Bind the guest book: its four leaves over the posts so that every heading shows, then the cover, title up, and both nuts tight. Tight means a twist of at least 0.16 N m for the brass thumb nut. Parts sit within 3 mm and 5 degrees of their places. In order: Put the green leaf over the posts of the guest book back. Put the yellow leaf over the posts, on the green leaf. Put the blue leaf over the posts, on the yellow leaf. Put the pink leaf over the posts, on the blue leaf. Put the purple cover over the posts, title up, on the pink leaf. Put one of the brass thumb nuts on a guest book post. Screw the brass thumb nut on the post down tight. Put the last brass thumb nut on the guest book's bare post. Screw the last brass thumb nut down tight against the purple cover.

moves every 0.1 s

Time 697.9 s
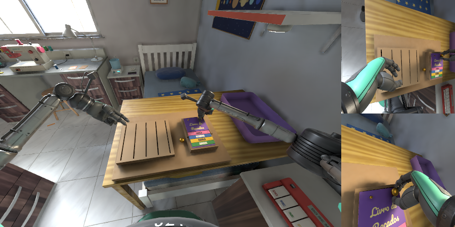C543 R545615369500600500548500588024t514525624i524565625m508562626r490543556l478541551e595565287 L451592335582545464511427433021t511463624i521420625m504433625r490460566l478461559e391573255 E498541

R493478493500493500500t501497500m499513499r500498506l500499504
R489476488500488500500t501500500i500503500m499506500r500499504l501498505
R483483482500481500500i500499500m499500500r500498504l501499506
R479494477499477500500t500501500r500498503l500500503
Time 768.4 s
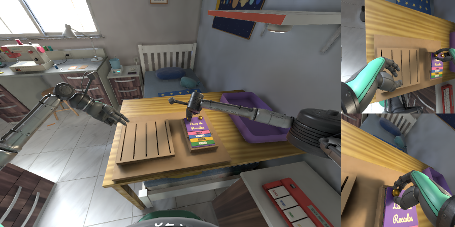C543 R529616368500600500524500597014t510528623i527556625m506558625r490543556l478542551e592554294 L451592335582545464511427433021t511463624i521420625m504433625r490460566l478461559e391573255 E498541

hold
Rt514525492i495486494m499489495
R500498499500499500500t504509498i500494498m500496499
R500498499499497500500t498500500i502499500m501501500
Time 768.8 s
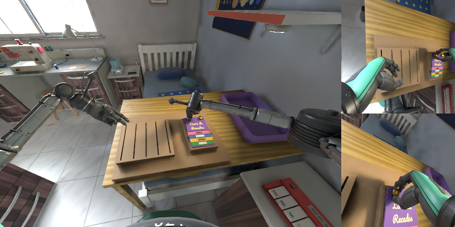C543 R529616368500600501523500597016t512527624i526558625m505558625r490543556l478542551e592554293 L451592335582545464511427433021t511463624i521420625m504433625r490460566l478461559e391573255 E498541

R500498499499496500500t498499500i501500500m501502500e502495501
R500498500500496500500t499499499i501501499m500502499
R500498500500496500500t500499499i501501499m500502499
R500497500500496500500t500496499i500507499m500507499r500499501l500499501
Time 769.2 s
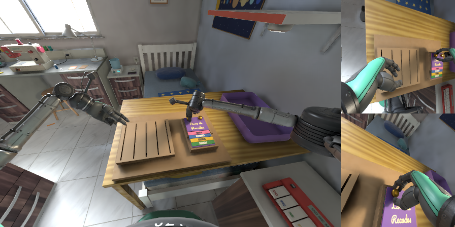C543 R528615368500600500517500599021t510525624i527560625m506561625r490543556l478542551e593552293 L451591335582545464511427433021t511463624i521420625m504433625r490460566l478461559e391573255 E498541

R500493499t503491500i499514500m500512500r500499502l500500503
R501486499t504488501i498517501m500516501r500498506l500499504
R504475499500499500500t504486501i499518501m500517501r500499504l501498506
R510467499500497500500i498513500m500513500r500497504
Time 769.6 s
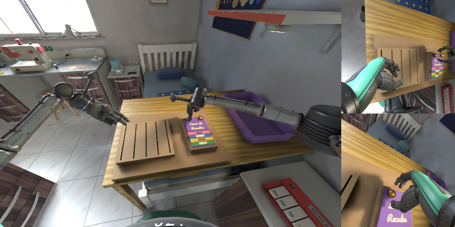C543 R529609367500600500515500599050t514513624i526577625m506578625r490541561l478541555e595550293 L451591335582545464511427433021t511463624i521420625m504433625r490460566l478461559e391573255 E498541

R526468497500494500500t501495500i498508500m500508500r500499505l500499502
R541475496500491500500l500500502e534484477
R550481495500490500500e537483471
R551483494500489500500e534487468
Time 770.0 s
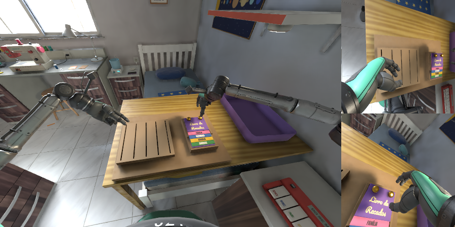C543 R544598366500600501503499600063t515508624i524585625m506585625r490540565l478540559e608544284 L451591335582545464511427433021t511463624i521420625m504433625r490460566l478461559e391573255 E498541

R547485494499489500500
R541487495499490500500l501499501
R530491497500493500500
R519494498500496500500
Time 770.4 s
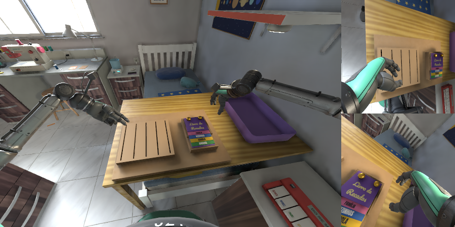C543 R562593364500600500489500599063t515508624i524585625m506585625r490540566l479539560e618541273 L451592335582545464511427433021t511463624i521420625m504433625r490460566l478461559e391573255 E498541

R508498499
hold
R500500500
hold
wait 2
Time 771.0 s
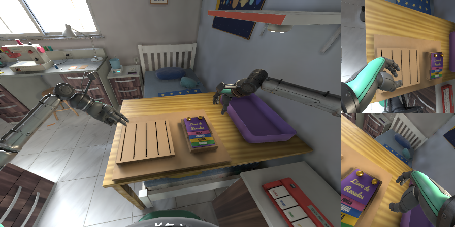C543 R564592364500600500488500599063t515508624i524585625m506585625r490540566l479539560e619540272 L451592335582545464511427433021t511463624i521420625m504433625r490460566l478461559e391573255 E498541

hold
R500501500
hold
R500500500
hold
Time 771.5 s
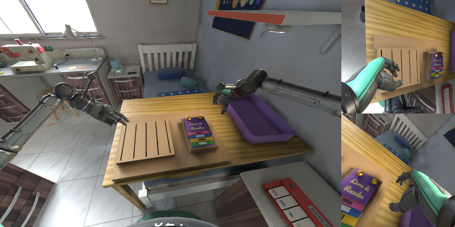C543 R564592364500600500488500599063t515508624i524585625m506585625r490540566l479539560e619540272 L451592335582545464511427433021t511463624i521420625m504433625r490460566l478461559e391573255 E498541

hold
hold
hold
hold
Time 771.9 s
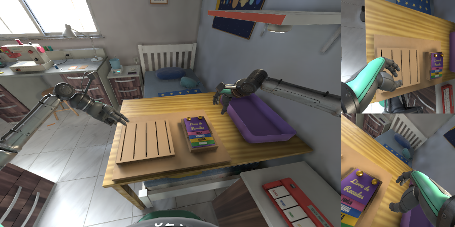C543 R564592364500600500488500599063t515508624i524585625m506585625r490540566l479539560e619540272 L451592335582545464511427433021t511463624i521420625m504433625r490460566l478461559e391573255 E498541

hold
hold
hold
hold
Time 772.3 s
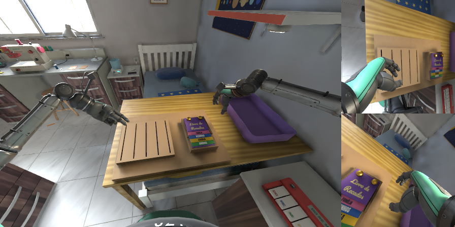C543 R564592364500600500488500599063t515508624i524585625m506585625r490540566l479539560e619540272 L451592335582545464511427433021t511463624i521420625m504433625r490460566l478461559e391573255 E498541

done
